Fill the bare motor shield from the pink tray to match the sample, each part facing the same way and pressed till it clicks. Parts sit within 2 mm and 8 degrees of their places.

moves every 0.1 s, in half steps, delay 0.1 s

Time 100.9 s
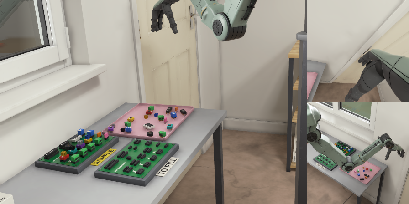C519 R507568682500600500437500577115t519487648i527625649m505626650r484626645e562558597

hold
Rm500498500
Ri497500500m500477498r500488501
Ri495500500m501448482r500451492
Ri493500499m502436455r502430465
Rm502454450r503441438
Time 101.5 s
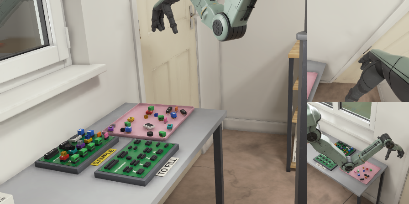C519 R507568682500600500437500577092t519487648i522623649m506572630r483576635e562558597

Rm502480465r504473445
hold
Rm500498492r500500491
Rm500500494
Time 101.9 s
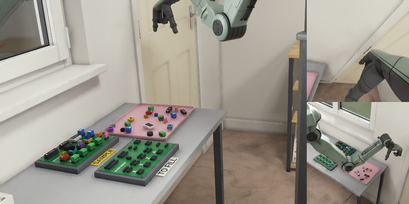C519 R507568682500600500437500577080t520487647i520621650m508552594r487549581e562558597

R500502500
Re502492494
Re505484490
Re507480488
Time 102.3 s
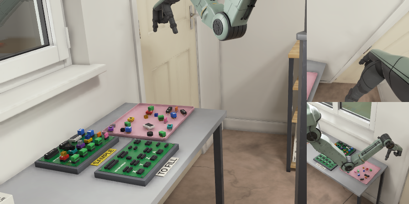C519 R507568682500600500437500577081t520487647i520621650m508553590r487549580e563556597

Re507478486
Re507478488
R500498500e505480490
Re504486492
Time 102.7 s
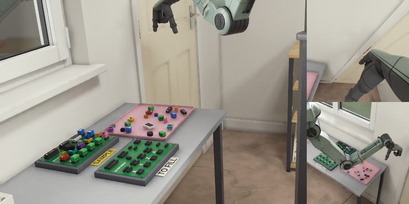C519 R507568682500600500437500577081t520487647i520621650m508553590r487549580e564551594

hold
hold
hold
hold
R498502498t500501500i500499500
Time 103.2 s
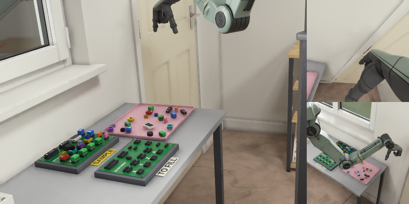C519 R507568682500600500437500577081t520487647i520621650m508553590r487549580e564550594

R496508492t500504501i500496500
R493520484t500508501i500494500
R487532475500498500500t500510501i500494499
R485542471t500511500
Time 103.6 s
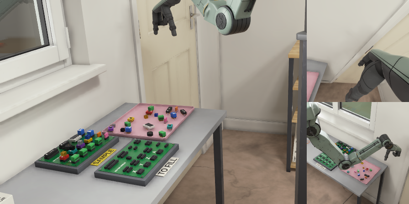C519 R505573679500600500436500577067t520495649i520611652m508553590r487549580e565552590

R486544469502498502500t500510500
R484544469t500510500i500498499
R484542469500498500500t500511500i500494500
R484542467500498500500t500511500i500490500
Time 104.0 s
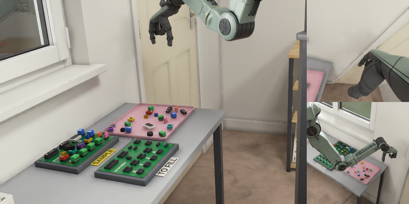C519 R502582672500600500435499576052t520508649i520606650m508553590r487549580e566556583

R484542467t500511500i500489500
R486542469502498502500t500510500i500490500
R486544469t500510500i500490500
R486542469500498500500t500509500i500490500
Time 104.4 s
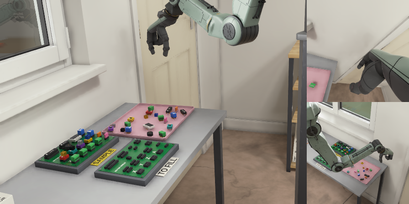C519 R498592665499600501434498575033t520521649i520593650m508553590r487549580e568559576

R484542469500498500500t500509500i500489500
R484542469t500507499i500490499m500500499r500500499
R486544467500498502500t500498500i500498500m500500499r500499500
R484542467500496502500t500499500i500499500m500500501r500499500
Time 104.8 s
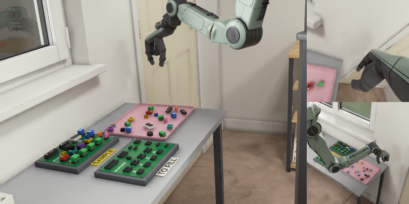C519 R495601658499600501433498574019t520529648i520582650m508552589r487548579e570561571

R486542469t500503499i500495499m500500501r499500500
R484542469502498500500t501517496i502482495m500500497r500501497
R484544469t500502500i499500500m500501500r500501500
R486544469500498502500i499506501m500500501
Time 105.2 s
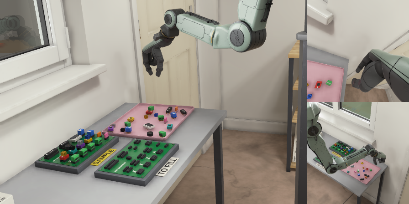C519 R491611651499600502432498573005t520538646i522572648m508553588r487549578e571562566

R486542469500498502500
R484542467
R484542469502498500500
R485542471
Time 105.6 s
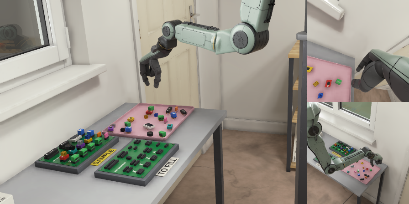C519 R488620644498600502431497572017t519530648i520581650m508552590r487549579e572563563

R487542473500498502500
R491540482
R495536490
R498528496
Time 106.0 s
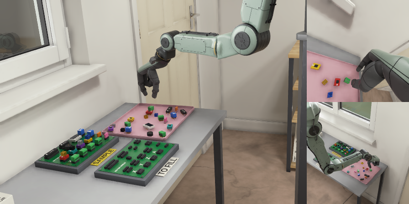C519 R485629640498600502430497571017t519530648i520581650m508552590r487549579e573563561

R500518498
R500508500
hold
hold
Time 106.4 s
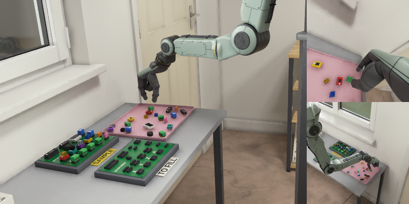C519 R485631640498600502430497571017t519530648i520581650m508552590r487549579e572563561

R500498500
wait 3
R503520490
R505538484
R505538488
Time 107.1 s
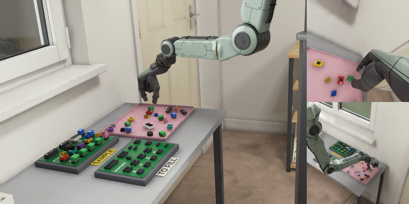C519 R486636638498600502430497571017t519530648i520582650m508552590r487549579e573563561

R500528496t500502500
R498520500t500505500i500497500
R500512500
R500506500t500504500i500497500
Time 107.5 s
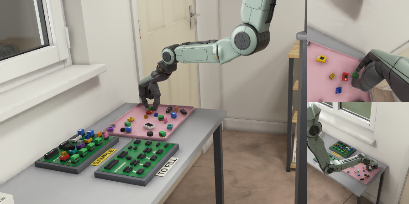C519 R486640638498600502430497571013t520534648i520580650m508552590r487549579e572563561

Rt500503500i501496500
Rt500503500
Rt500503500i501496500
Rt500503500i500497500
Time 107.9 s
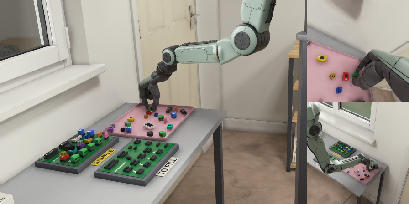C519 R486641638498600502430497571007t520538648i521576650m508552590r487549579e572563561

Rt500503500i500497500
Rt500503500i500497500
Rt500503500i500497500
Rt499504500i500496500
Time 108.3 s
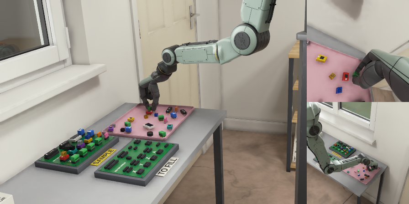C519 R486641638498600502430497571003t520541649i521573650m508552590r487549579e572563561

Rt500502499i500498499m500500499
Rt501505498i501495498m500500497r500500498
Rt501509497i501491497m500499496r500500496
R500498500m500500496
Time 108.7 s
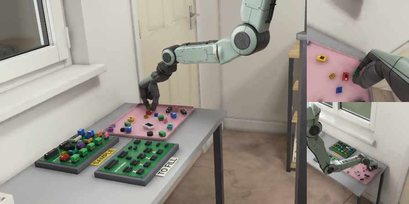C519 R486641638498600502430497571001t520542648i521571650m508552587r487549578e572563561

R500490500t501509497m500500496r500500497
R500482496500498500500t501510497i502491497m500500496r500500497
R499470482500486500500m500500496r500500497
R500462464500472500500m500500496r500501497
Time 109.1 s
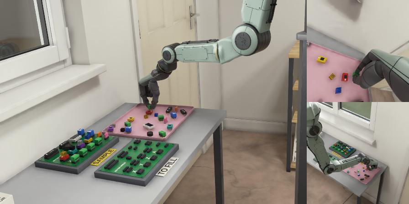C519 R486637636497600502427497568001t520542648i522571650m508552582r487549573e574564560

R499462444500458500500i501491497m500500496r500501497
R500466426500446500500
R498474418498438500500m500500497r500501497
R496488414498432500500
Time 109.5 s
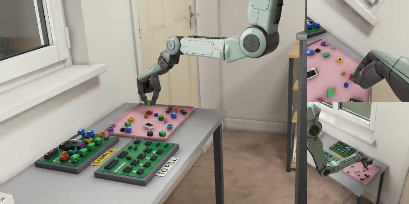C519 R486629621497600502407497536001t520542648i522571649m508552578r487550570e579565555

R497498410498430500500m500501498r500501498
R497500404498428500500
R497500402498424500500
R497500400496424500500
